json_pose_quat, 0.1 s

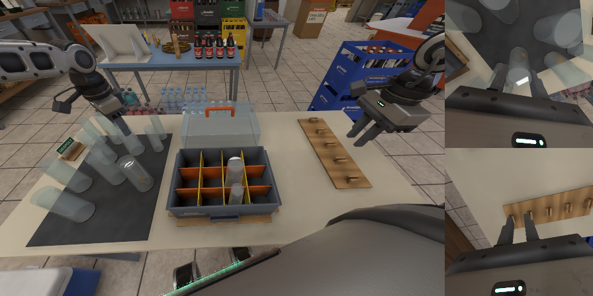R 257 -453 172, 1 0 -100, 96 -28 0, 22. L 557 170 128, 0 0 -100, 84 55 0, 44. Base. Head -19 50. Camera 113 -24 460, 60 -21 -77, -32 -95 0
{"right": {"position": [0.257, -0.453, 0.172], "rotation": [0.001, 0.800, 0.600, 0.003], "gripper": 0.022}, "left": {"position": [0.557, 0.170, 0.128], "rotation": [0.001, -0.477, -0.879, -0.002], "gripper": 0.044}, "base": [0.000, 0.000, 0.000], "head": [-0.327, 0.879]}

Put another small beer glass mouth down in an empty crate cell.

{"left": {"position": [0.557, 0.170, 0.167], "gripper": 0.035}}
